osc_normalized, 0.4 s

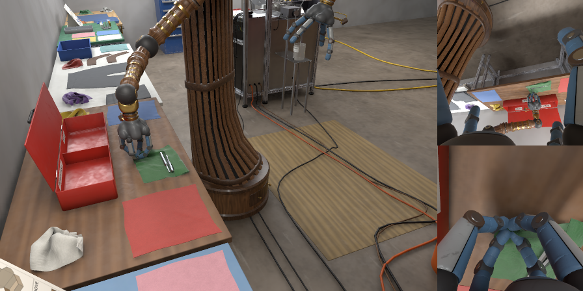R 63 -875 865, 0 0 -100, 91 42 0, 7, tips 0 -15 175, 9 -3 172, -2 12 173, -11 1 173. L 561 -263 1241, -29 -18 -94, 94 -22 -25, 195, tips 0 110 179, 146 0 157, 0 -110 179, -146 0 157. Base. Camera 984 -1693 1599, -46 73 -51, 86 51 -3

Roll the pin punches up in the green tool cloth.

[0.007, 0.038, 0.108, -0.011, 0.009, -0.007, 1.00, 0.000, 0.000, 0.000, 0.000, 0.000, 0.000, 0.000, 0.000, 0.000, 0.000, 0.000, 0.000, 0.000, 0.000, 0.000, 0.000, 0.000, 0.000, -1.00, 0.000, 0.000, 0.000, 0.000, 0.000, 0.000, 0.000, 0.000, 0.000, 0.000, 0.000, 0.000, 0.000, 0.000, 0.000]
